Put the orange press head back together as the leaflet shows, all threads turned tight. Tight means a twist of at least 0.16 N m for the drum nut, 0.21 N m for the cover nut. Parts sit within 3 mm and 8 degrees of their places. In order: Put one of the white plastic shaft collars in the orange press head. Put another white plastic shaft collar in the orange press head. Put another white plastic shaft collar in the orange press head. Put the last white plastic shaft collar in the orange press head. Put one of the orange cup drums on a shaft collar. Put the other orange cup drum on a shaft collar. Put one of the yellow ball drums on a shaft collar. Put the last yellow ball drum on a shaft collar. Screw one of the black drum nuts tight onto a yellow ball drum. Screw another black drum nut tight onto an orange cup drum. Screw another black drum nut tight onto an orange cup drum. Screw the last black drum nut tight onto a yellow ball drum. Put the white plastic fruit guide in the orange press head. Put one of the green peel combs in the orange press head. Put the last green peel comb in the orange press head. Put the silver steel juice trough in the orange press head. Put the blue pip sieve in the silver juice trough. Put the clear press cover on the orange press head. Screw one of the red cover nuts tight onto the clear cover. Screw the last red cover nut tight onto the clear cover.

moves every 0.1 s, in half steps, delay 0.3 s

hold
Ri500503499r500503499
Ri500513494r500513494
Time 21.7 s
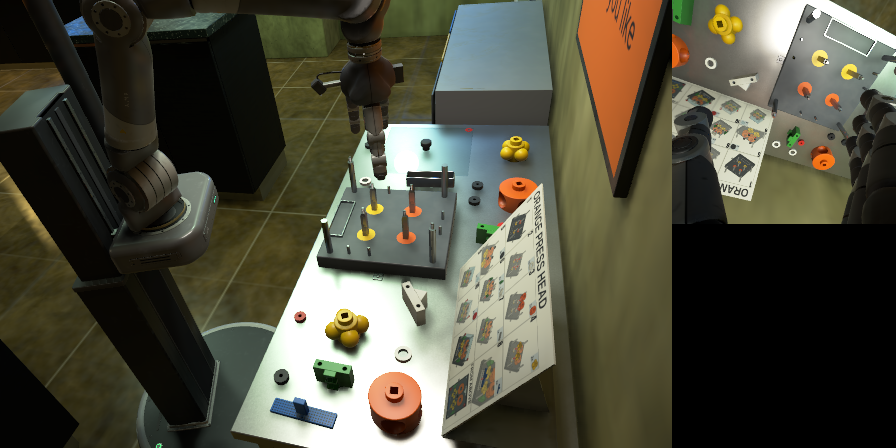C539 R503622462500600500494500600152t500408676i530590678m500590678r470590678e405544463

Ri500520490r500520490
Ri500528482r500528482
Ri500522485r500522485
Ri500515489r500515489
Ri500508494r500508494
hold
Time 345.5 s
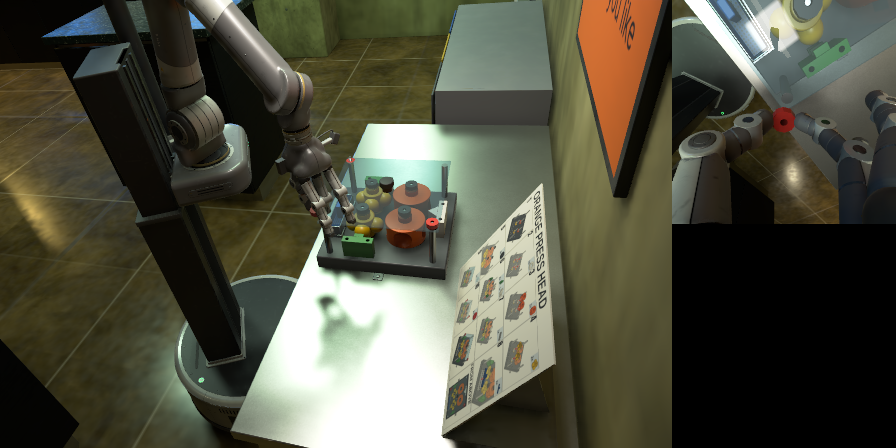C539 R467666480504600496571494430021t500477676i530594676m500521677r470594677e400539531

R534484597503436499500
R533486598502438501500
R534488597502438501500
R532492596503438499500
R532498593503440499500
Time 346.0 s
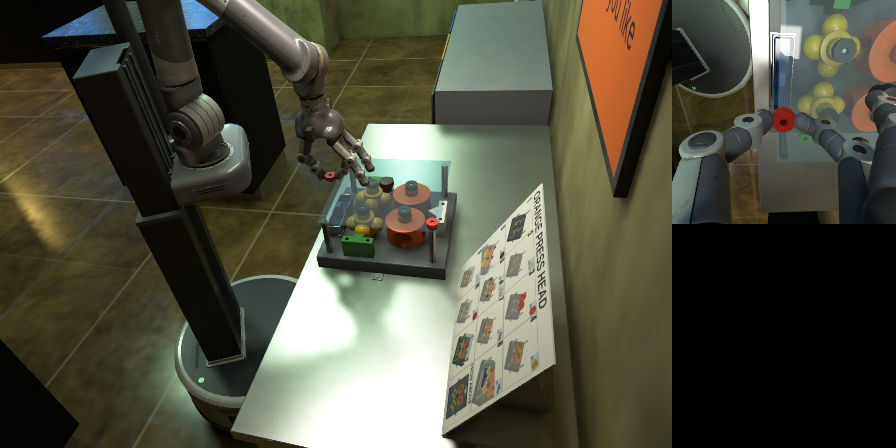C539 R476661507505600499599495484021t500477676i530594676m500521677r470594677e395538537

R527506581501446498500
R524516567501456498500
R515526545503472499500
R508532521503486499500
R503522507
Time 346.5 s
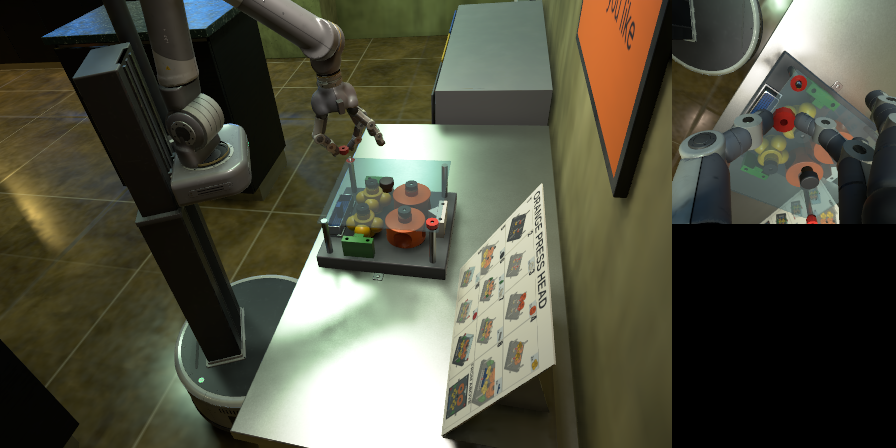C539 R485661532505600501592495540021t500477676i530594676m500521677r470594677e400539538

hold
R499500502500500500500
R500500500
hold
hold
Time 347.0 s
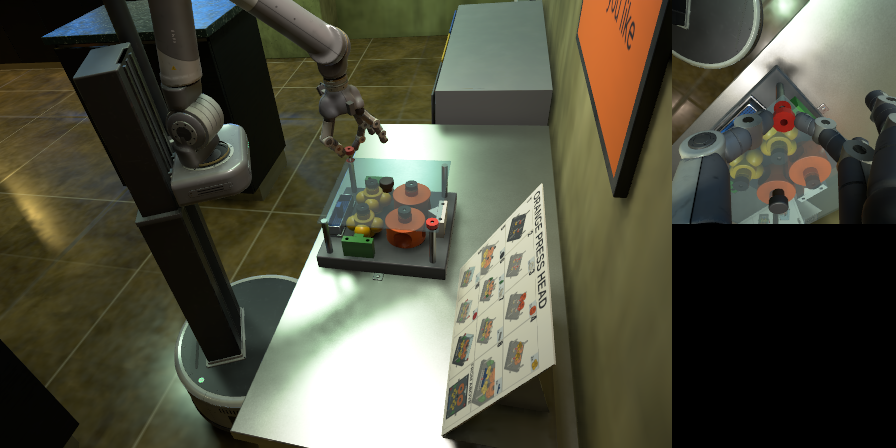C539 R486666537505600503587495549021t500477676i530594676m500521677r470594677e403539537

hold
R498506499498500499500
R499510497
R499512497498500499500
R498514499
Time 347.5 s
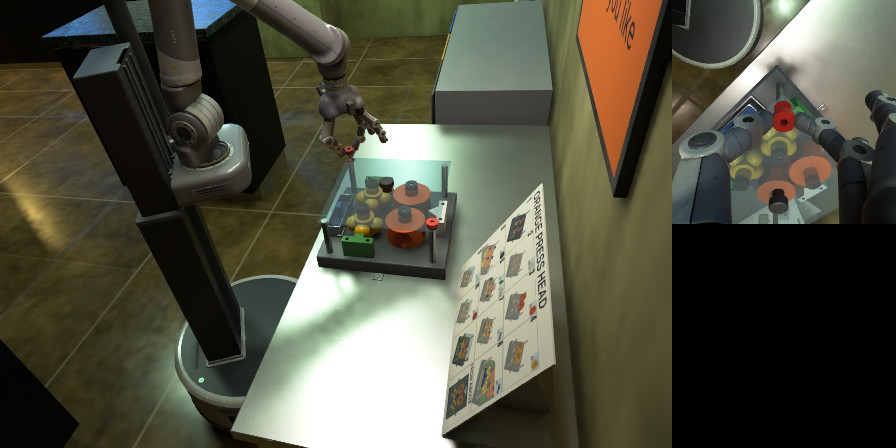C539 R486667537505600502587495549021t500477676i530594676m500521677r470594677e404539537

R500512500
R500508500
R500506500
R500504500500506500500
R500502500500538500500
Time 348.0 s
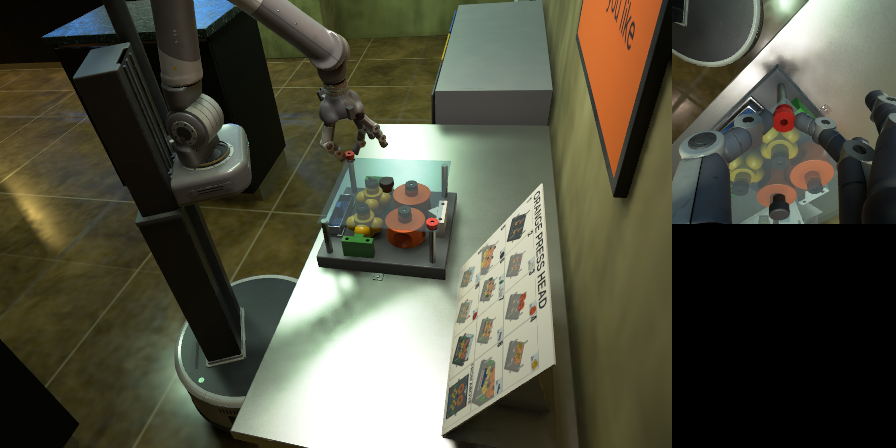C539 R486670537505600502587495549021t500477676i530594676m500521677r470594677e405539536

R500502500500570500500
R500502500500584500500
R500502500500586500500
R502502501500580500500
R500502500500550500500
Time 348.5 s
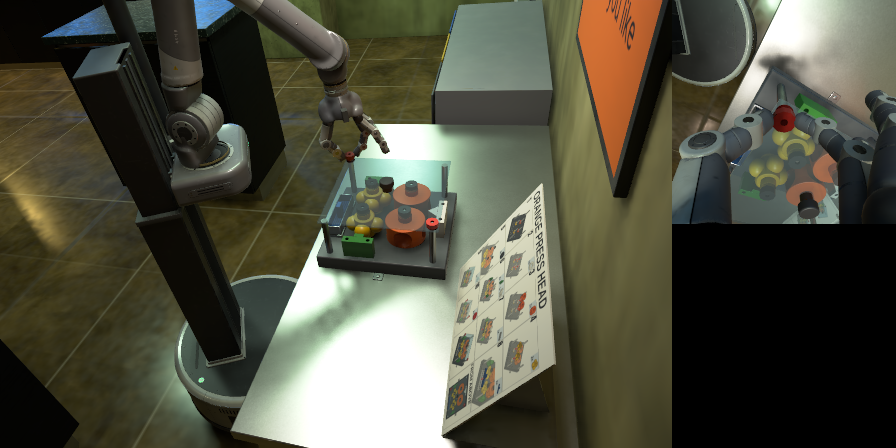C539 R486670537505600499600495507021t500477676i530594676m500521677r470594677e406539537

hold
hold
hold
R510500499t500506498m500491497
R521500501t500501500m500499500
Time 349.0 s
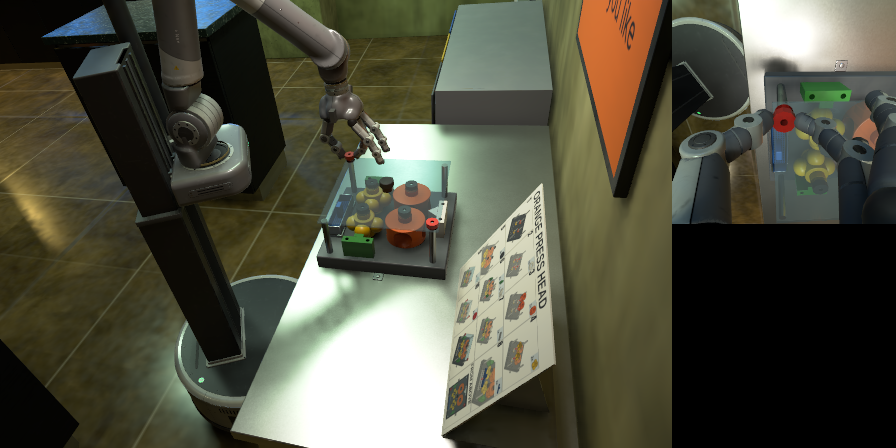C539 R486670537505600498595495469021t500477676i530594676m500521677r470594677e406539537

R524500510501488498500t500499500m500502500
R528500520501476498500t500500499m500505500
R531502522501470498500t500501499m500506501
R536502518501470498500t500502498m500505500e528506489
R538500507501470498500
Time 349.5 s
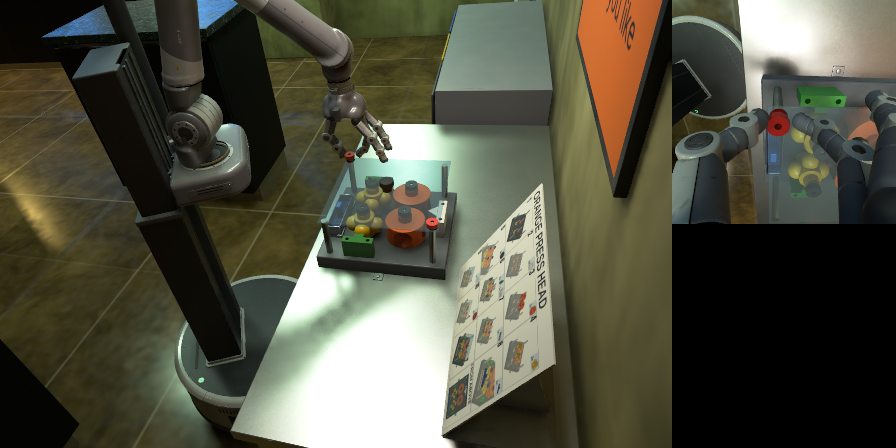C539 R490670539505600498597495477028t500470677i530594676m500521677r470594677e409540537

R536500495500470500500
R527498484500470500500t500503499
R514500474501470498500
R500500469501470498500
R489500472500470500500
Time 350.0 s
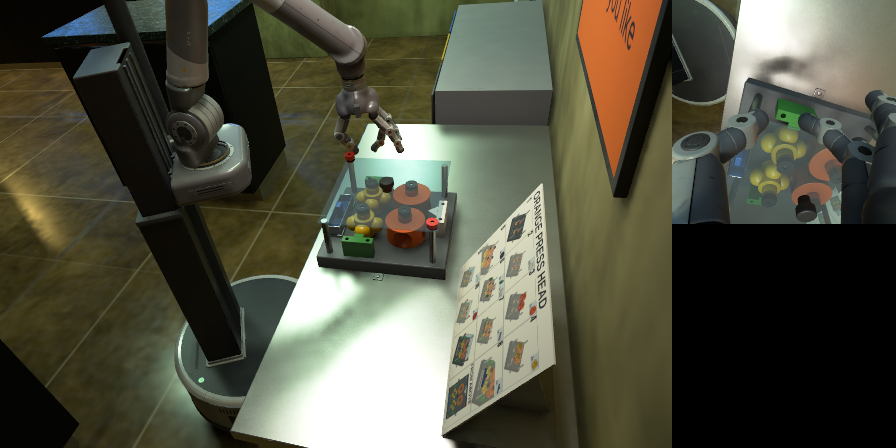C539 R499670541504600500600496505031t500472675i530594676m500526677r470594677e417542534

R482502477498470499500t500496501
R473502483498470499500t500494502
R465502495500470500500t500493502
R461504506502470501500t500492502
R462502519500470500500t500491502
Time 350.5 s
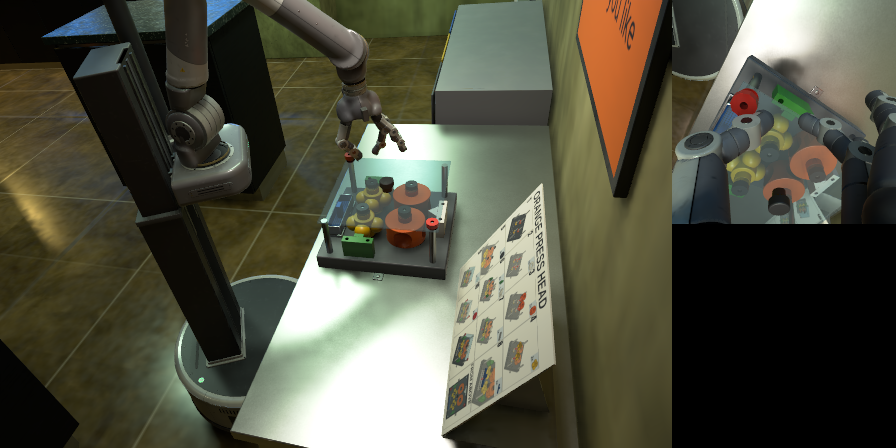C539 R496670534505600501594494533026t500477674i530594676m500526677r470594677e414541533

R465502533499472502500t500492502
R475500541499472502500
R483500539502472501500
R494500536502472501500t500503500
R503500537500470500500t500505499
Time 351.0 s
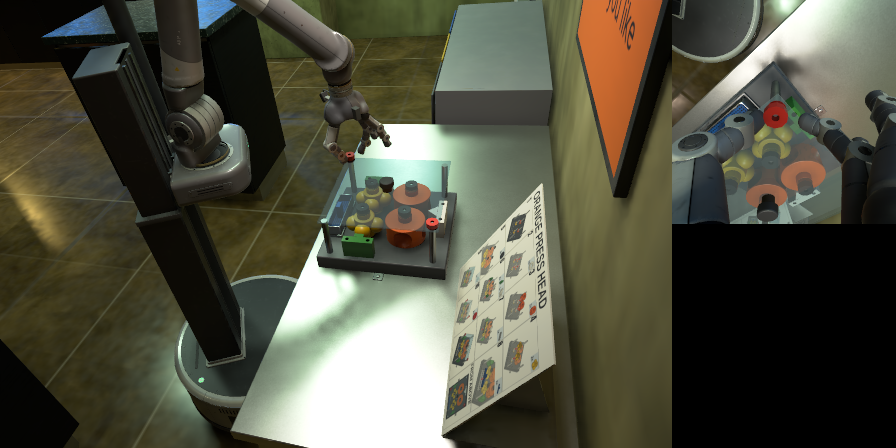C539 R488671539504600502581495558038t500466677i530594676m500526677r470594677e408540535

R515500533500470500500t500505499
R525498525500470500500t500506499
R530500509500470500500t500507499
R530500493501470498500t500506499
R524500480501470498500
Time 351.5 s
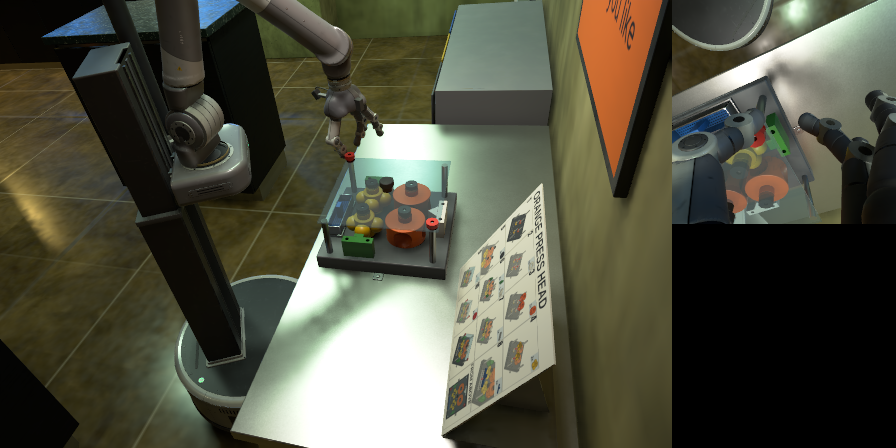C539 R489671548503600504562495578036t500468676i530594676m500526677r470594677e410540536

R516500475500470500500
R506502471500470500500t500497501
R497502467500470500500t500495501
R484502469500472500500t500494501
R471502475500472500500t500492502
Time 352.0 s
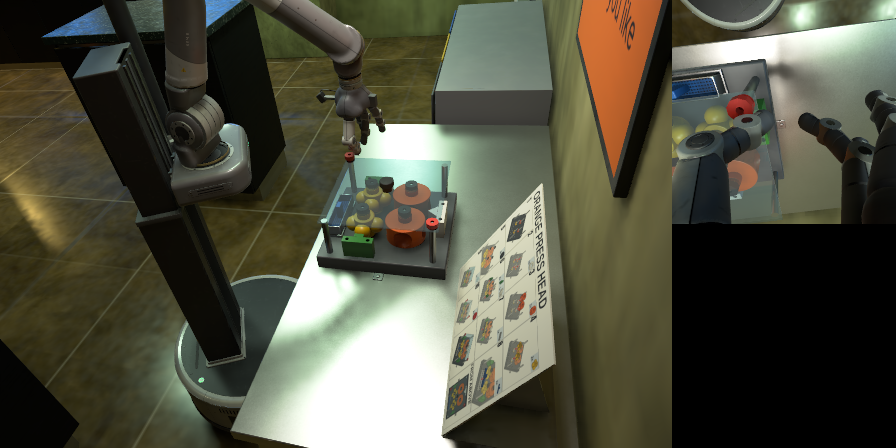C539 R495670545502600504537495593026t500477674i530594676m500526677r470594677e415541533

R461502483500472500500t500492502
R453502492501472503500t500492502
R453502504501472503500
R460500511500472500500
R465500518500472500500t500503499
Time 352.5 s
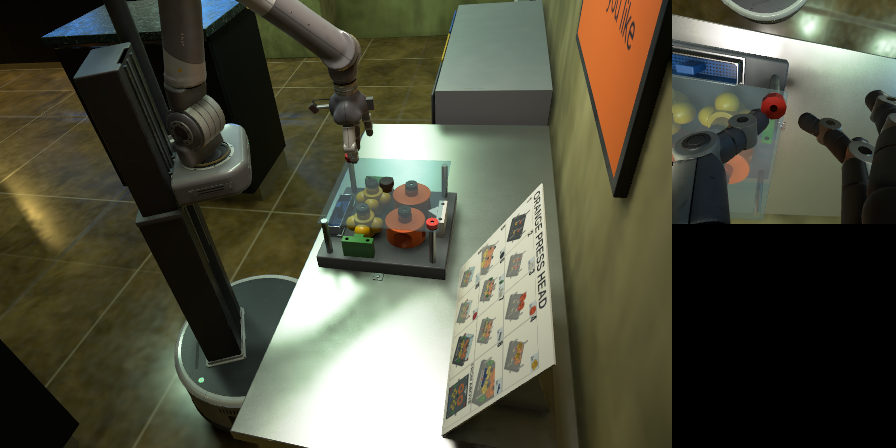C539 R488670539501600505509495599036t500468677i530594676m500526677r470594677e410540533

R470500526499472502500t500504499
R482500533499472502500t500506499
R496500533500470500500t500506499
R511500528502470501500t500507498
R523500519500470500500
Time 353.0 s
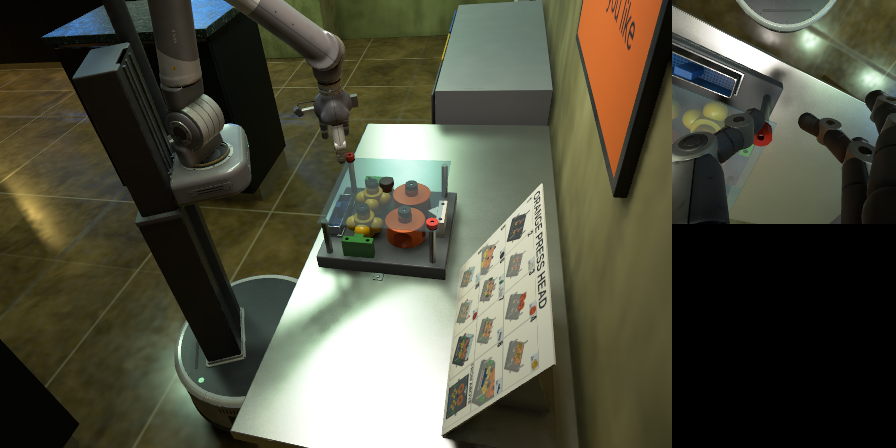C539 R479671544499600504482496598037t500467677i530594676m500526677r470594677e403539537

R529500506500470500500
R528500496500470500500
R527502486501472498500t500497501
R524502477503472499500t500496502
R513500468500470500500t500495502
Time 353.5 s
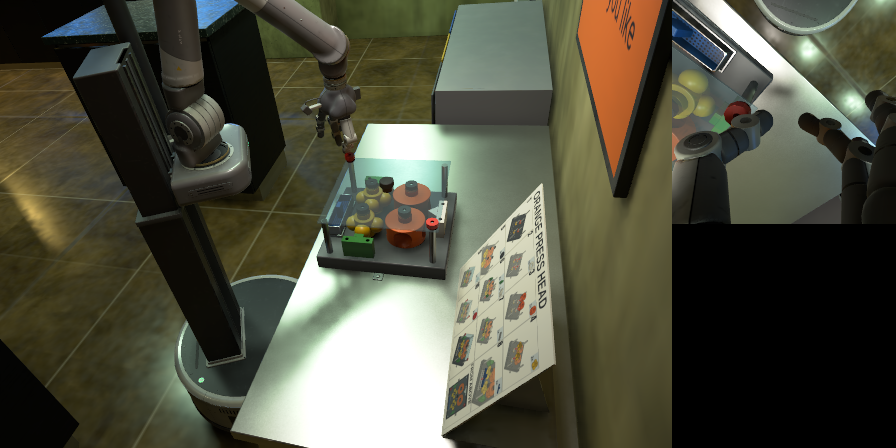C539 R484670549498600504455496589027t500476674i530594676m500526677r470594677e409540535

R503500464500474500500t500493503
R497502475500486500500t500492502
R493502484499496502500t500492502
hold
R495502497
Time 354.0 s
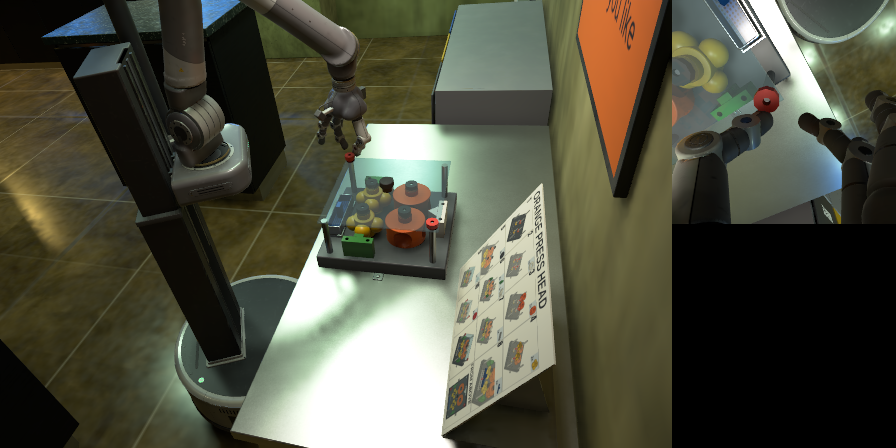C539 R488670543498600504435496576030t500473675i530594676m500526677r470594677e411541533

R496502495
R489502484
R481500474t500501500
R473500476t500503500
R465500485t500505499
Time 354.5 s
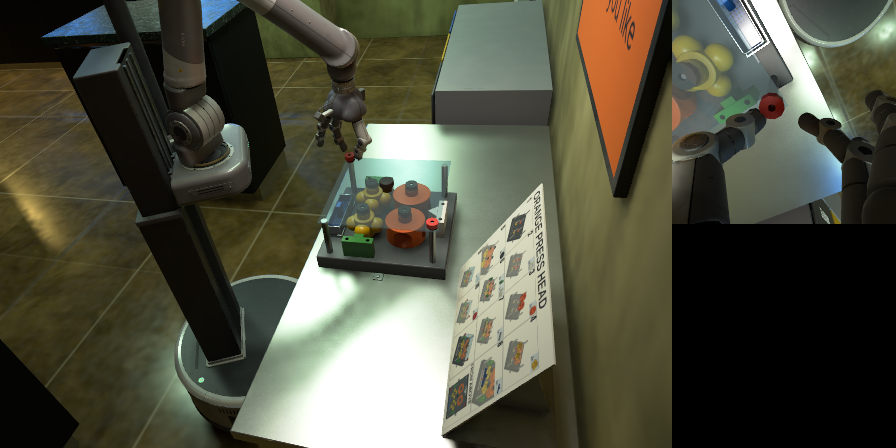C539 R487671541497600503434496575036t500467677i530594676m500526677r470594677e411541533

R461500499
R460500511t500507498
R470500526t500508498
R482500536t500508498
R502500539t500507498
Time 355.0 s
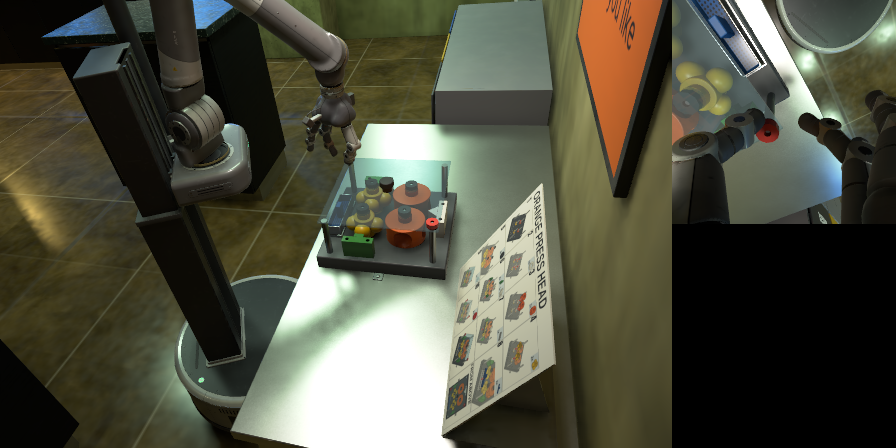C539 R478671538497600503435496576036t500467677i530594676m500526677r470594677e403539536

R520500536t500504499
R532500525t500501500
R535500512
R536500499t500497501
R534502488t500495501
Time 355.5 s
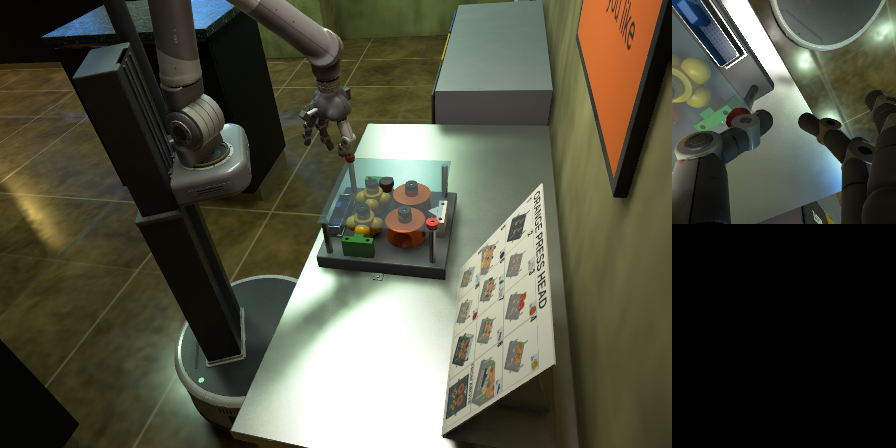C539 R479670547497600503435495576026t500477674i530594676m500526677r470594677e405539536

R525502475t500493502
R511500464t500492502
R495500459t500490503
R479502458t500489503
R465506466t500492502
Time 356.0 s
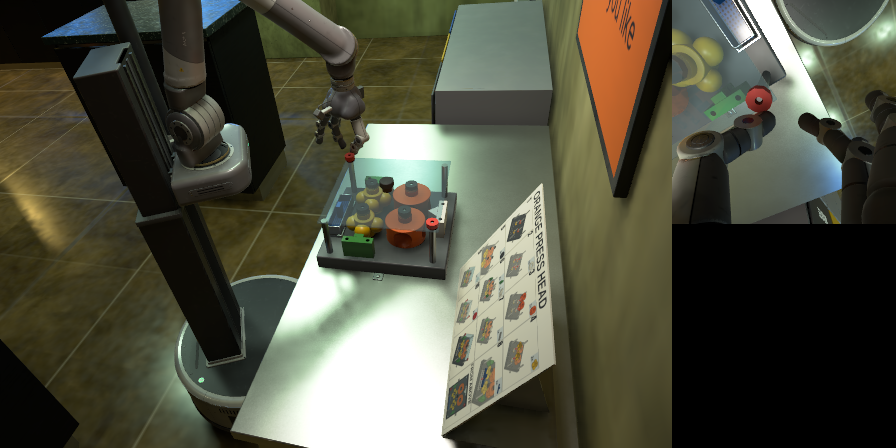C539 R487670544497600504434495575026t500478674i530594676m500526677r470594677e411541533

R461504483t500498501
R461500499t500501500
R463500510t500503499
R471500524t500505499
R482500536t500507499
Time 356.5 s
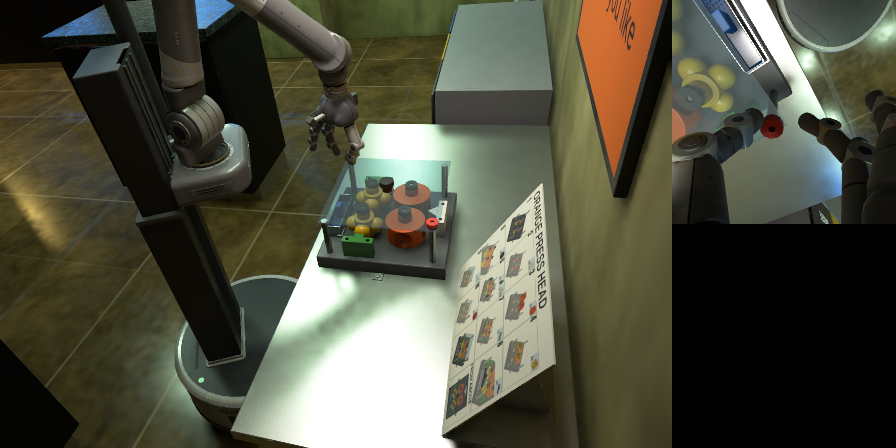C539 R480670537497600504435496576039t500465677i530594676m500526677r470594677e405539535

R501500540t500508499
R522500537t500507498
R535500527t500504499
R539500513
R539500498t500498501
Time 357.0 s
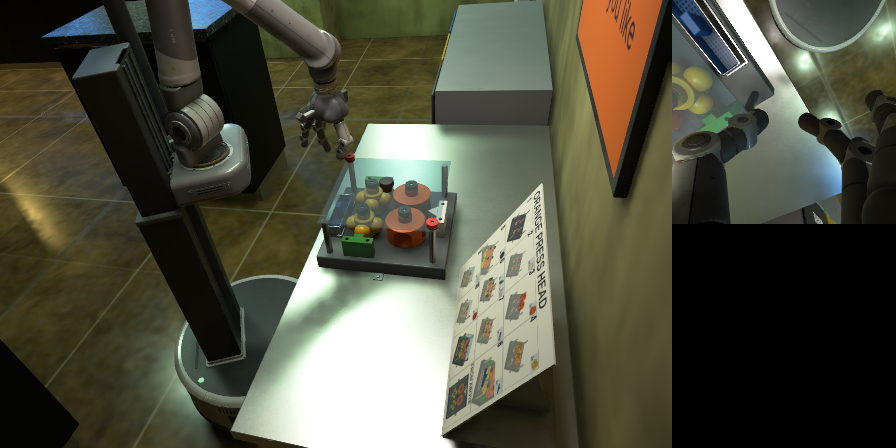C539 R477670546497600503435496576029t500474675i530594676m500526677r470594677e403539537

R534502488t500497501
R525502475t500494501e517506480
R513500464t500493502e506504483
R499500457t500490502e495498492
R483504459t500489503
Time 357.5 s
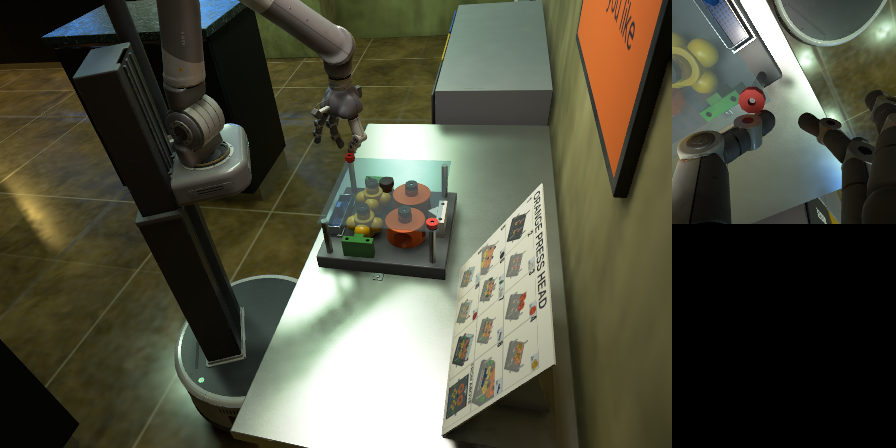C539 R486670546497600503435495576024t500479674i530594676m500526677r470594677e411541533

R484508469t500491502
R498508480
R506502490t500499501
Rt500502500i500511494r500511494
Rt500503500i500517491m500501501r500517491
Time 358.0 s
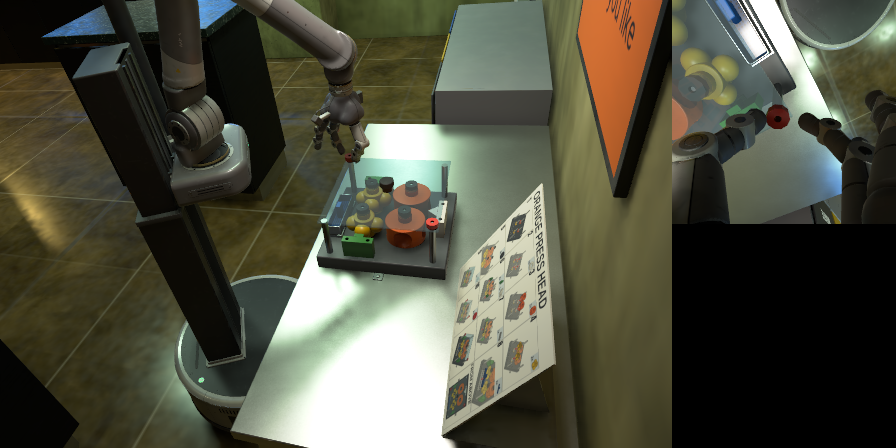C539 R486671537497600504435495576036t500468676i530594676m500526677r470594677e410541531

Ri500517491r500517491
Rt500505500i500522485m500498501r500522484
Rt500512499m500489500r500516488
R502502501t500507498i500509493m500490497r500509493
Rt500503500i500504496m500497500r500504496
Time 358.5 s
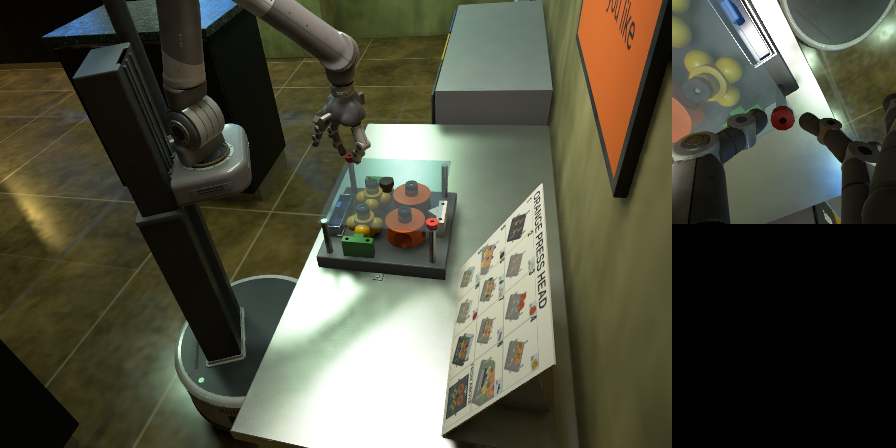C539 R486671537497600504435495576034t500470676i530614666m500527678r470614666e411541531

Rt500506498i500501499m500492497
Rt500516495i500498502m500476491r500497502
R500500500500506500500t500525490i500495504m500463482r500496503
R500500500500540500500t500527488i500492506m500460479r500494505
R500500500501574498500i500491507r500495504
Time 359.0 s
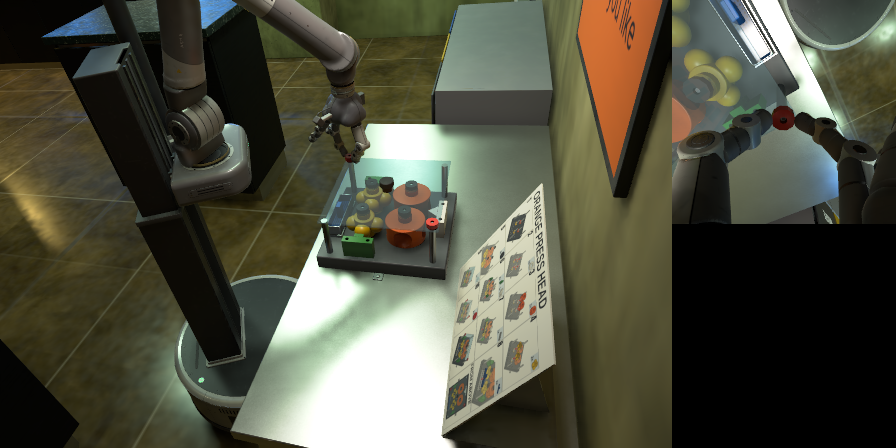C539 R486671537497600503435495576022t500476676i530622660m500521678r470619662e411541531

R500500500501588498500t500527488i500494504r500496503
R500500500500590500500i500498501r500497502
R502500501500590500500i500499500r500497502
R501500503500590500500
R500500500500590500500r500498501
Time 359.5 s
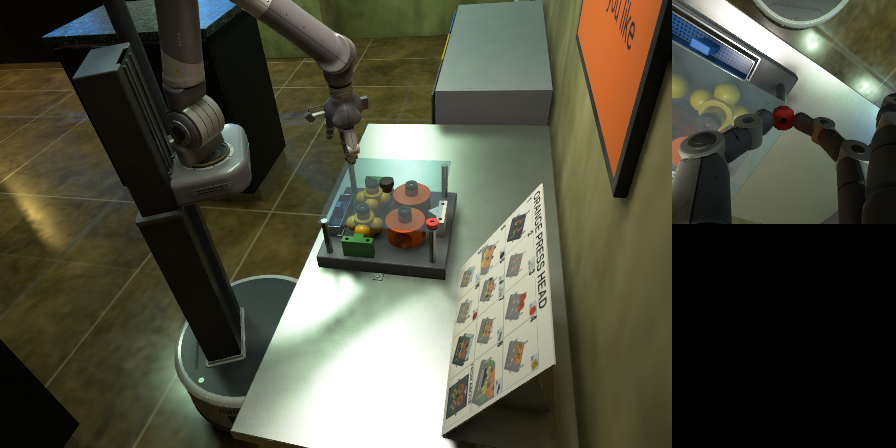C539 R487671537500600505494495600020t500477675i530606671m500520677r470610669e409540533

R502502501500590500500
R502502501500590500500r500497501
R502502501500588500500r500496502
R502502501500586500500r500495503
R502502501500582500500r500493503
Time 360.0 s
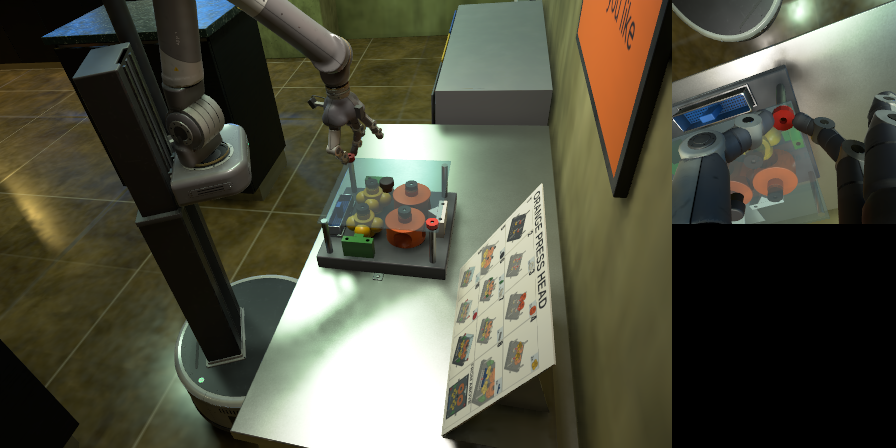C539 R487671537504600503573495568020t500477675i530602674m500520677r470607671e407540535

R502502501501556498500
hold
R502502501500504500500i500506496r500496502
hold
hold
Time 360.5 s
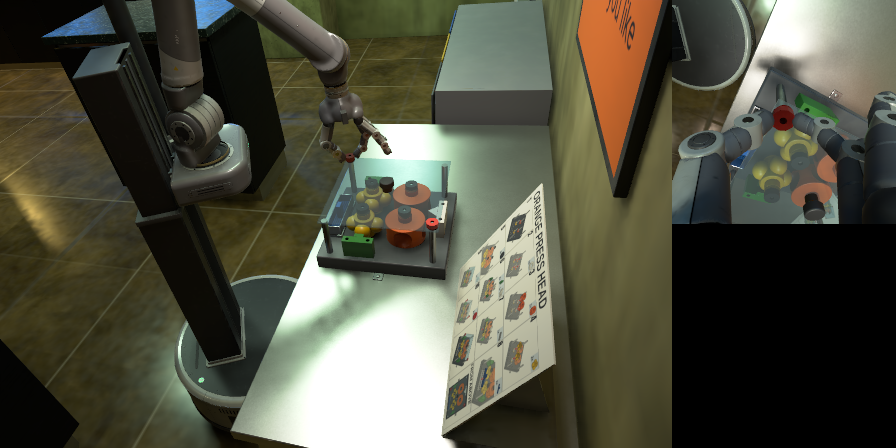C539 R487671537506600501598494517020t500477675i530602674m500520677r470598675e406539536

R502502501500536500500
R502502501500574500500
R502502501500586500500
R502502501500586500500
R502502501500586500500
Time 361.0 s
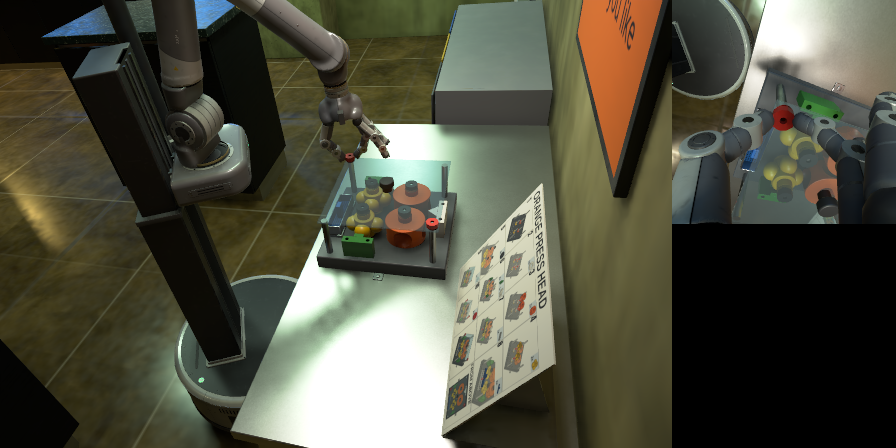C539 R487671537505600499599494489020t500477675i530603673m500520677r470595676e406539536

R503502499500582500500
R503502499500552500500
hold
R494502494500504500500
hold
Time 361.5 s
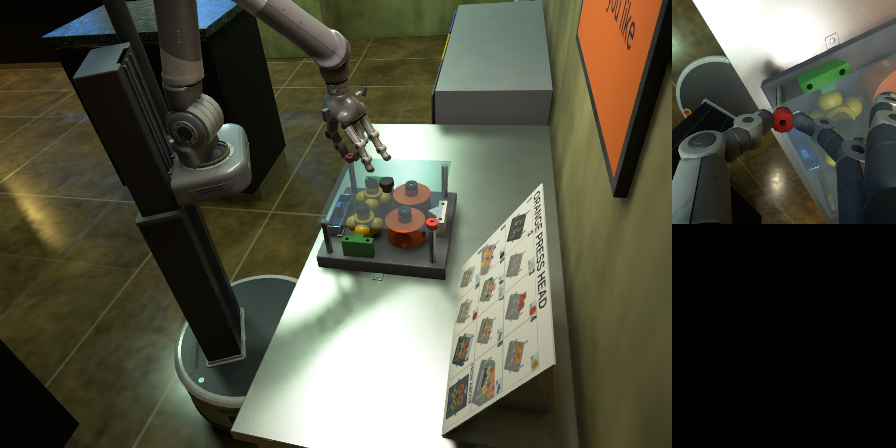C539 R487671537504600496568494427019t500477675i530603673m500519677r470595676e408540537

hold
Rt500520492i500504498m500470486
R496502495t500507498i500501499m500489497
Rt500499500i500500499m500501500
Rt500498500i500499501m500502500
R496502495t500497500i500496503m500503500
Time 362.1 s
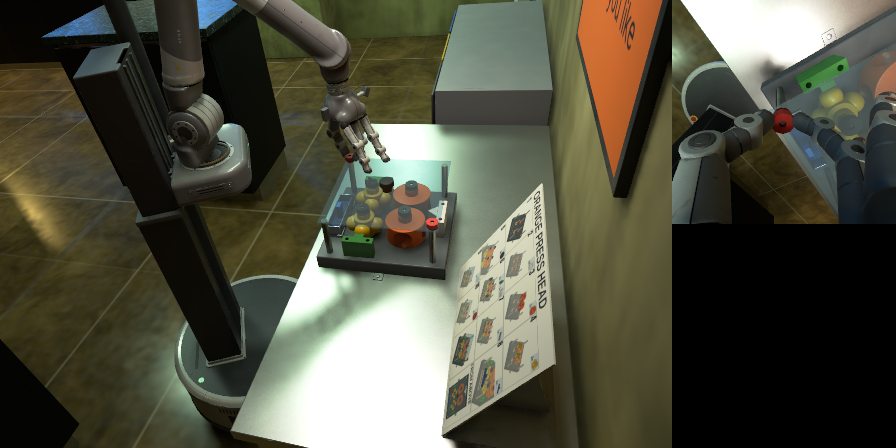C539 R487671537505600496567494426019t500477675i530605673m500520678r470595676e407540537

R498498496t500496500i500498502m500503500
R497482498t500495500i500510493m500505500r500514492
R496466500t500495500i500515490r500517491
R491448499502500501500t500498500i500512492r500520488
R484438499i500513489r500516489
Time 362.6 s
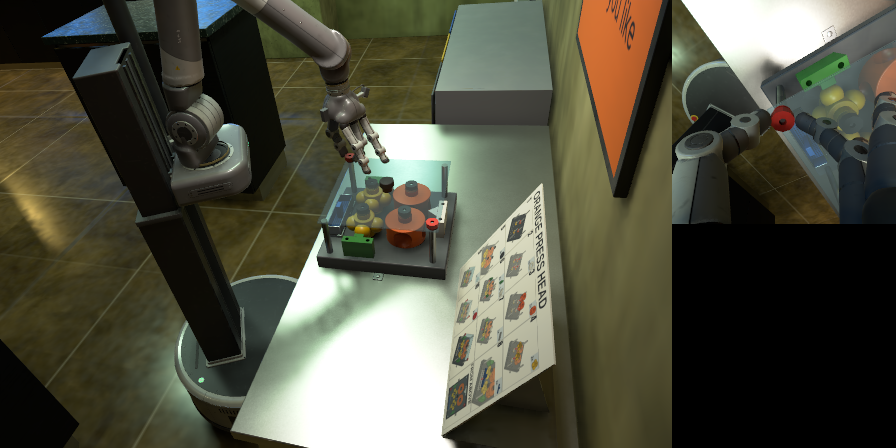C539 R487670537504600496567494426028t500473676i530602674m500524678r470595676e406539537

R471434501502500504500i500508493r500513490
R460434501i500508493r500509493
R456444498502500504500
R458456500504500505500r500502498e447502521
R465466499i500502499
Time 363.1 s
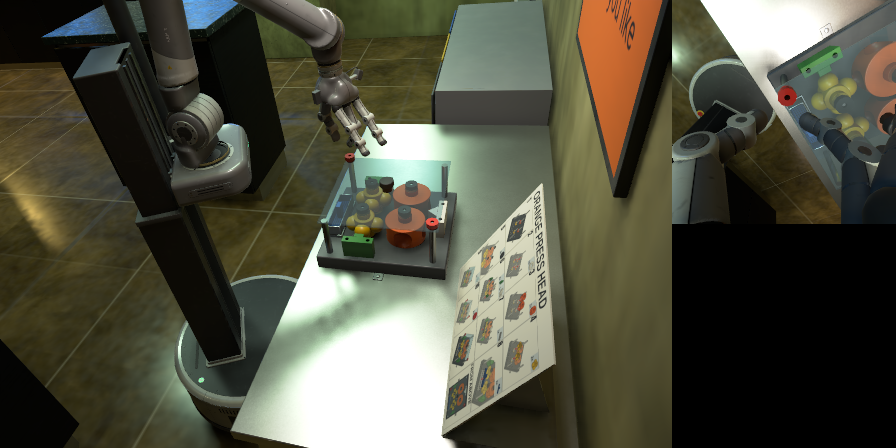C539 R481654537503600497567496426035t500470676i530621660m500527678r470621660e390538540

R475474499502500504500
R486486500r500503497
hold
Ri500501499
hold
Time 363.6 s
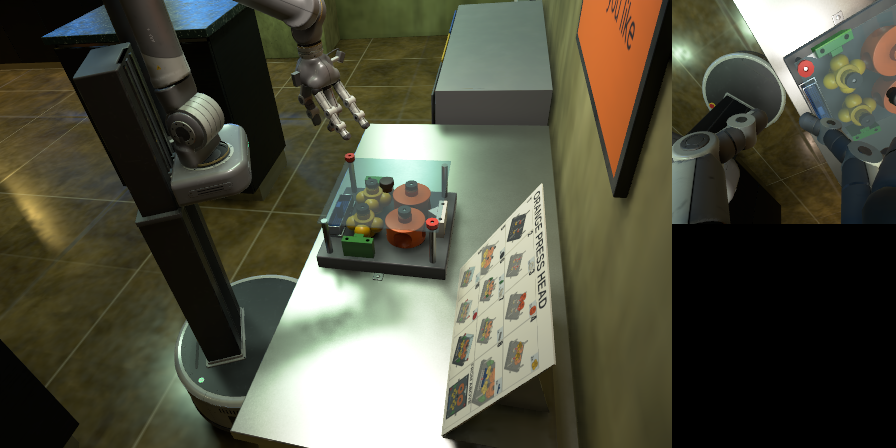C539 R472644537501600500567499426035t500470676i530625657m500527678r470622660e379539544

hold
hold
hold
hold
hold
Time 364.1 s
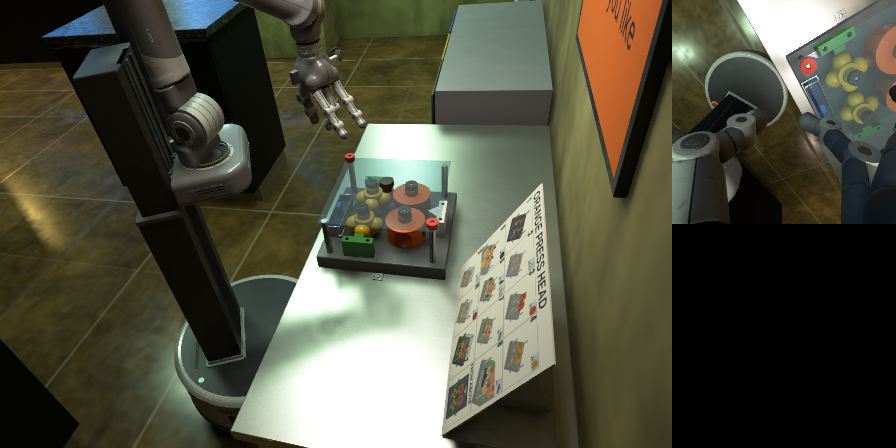C539 R472644537500600500567500426035t500470676i530623658m500527678r470622659e380539544

hold
hold
hold
hold
hold
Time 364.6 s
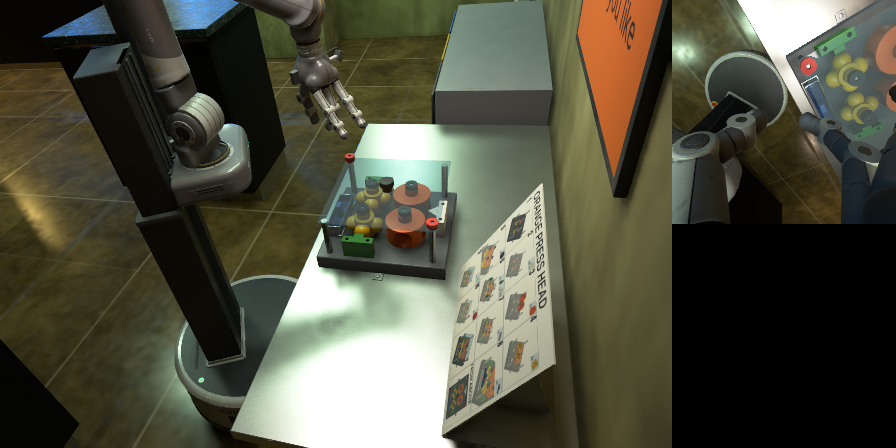C539 R472644537500600500567500426035t500470676i530623658m500527678r470622659e380539544

done
